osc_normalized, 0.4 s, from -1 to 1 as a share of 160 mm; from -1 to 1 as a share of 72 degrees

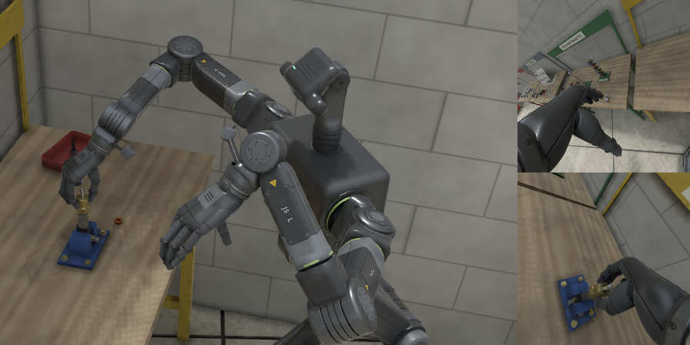R 481 -321 161, -1 0 -100, 99 13 -1, 24, tips 14 26 124, 24 65 126, 6 65 126, -10 40 66, -21 39 59. L 418 244 458, 0 0 -100, -100 0 0, 96, tips 15 12 123, 21 -106 124, 4 -106 125, -13 -107 122, -28 -104 102. Base. Camera 852 1203 1381, -40 -71 -58, -90 43 10

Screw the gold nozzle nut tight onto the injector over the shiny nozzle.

[-0.002, 0.000, 0.000, 0.000, -0.002, -0.578, 0.85, 0.006, 0.055, -0.018, -0.007, -0.024, -0.012, 0.000, -0.020, -0.009, 0.000, 0.000, -0.031, 0.002, 0.000, -0.015, 0.000, 0.000, 0.000, 0.000, 0.000, 0.000, -1.00, 0.000, 0.000, 0.000, 0.000, 0.000, 0.000, 0.000, 0.000, 0.000, 0.000, 0.000, 0.000, 0.000, 0.000, 0.000, 0.000, 0.000, 0.000]
